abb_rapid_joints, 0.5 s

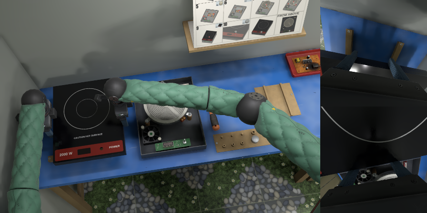R joints 67 -11 -76 62 -120 94 -14, 780 352 119, 0 -1 -100, 99 -12 0, 90. L joints 52 61 -53 77 71 -89 94, 818 658 120, 0 1 -100, 99 -12 -1, 90. Torso joints 768. Base. Camera 104 317 1415, 46 -8 -89, -26 -96 -5
T_ROB_R: MoveAbsJ [66.8,-10.7,-76.1,61.8,-119.5,94.4,-14.5], vmax, fine, tool0;
T_ROB_R: g_MoveTo 89.8;
T_ROB_L: MoveAbsJ [52.1,61.2,-52.5,77.4,71.3,-89.1,93.6], vmax, fine, tool0;
T_ROB_L: g_MoveTo 90.1;
Set_torso [767.5];
Set_base [0.0,0.0,0.0];

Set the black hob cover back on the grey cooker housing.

T_ROB_R: MoveAbsJ [64.8,0.4,-74.9,76.8,-118.7,97.3,-11.7], vmax, fine, tool0;
T_ROB_R: g_MoveTo 89.7;
T_ROB_L: MoveAbsJ [51.6,59.4,-53.7,87.7,70.8,-90.9,105.0], vmax, fine, tool0;
T_ROB_L: g_MoveTo 89.9;
Set_base [0.1,0.1,0.0];
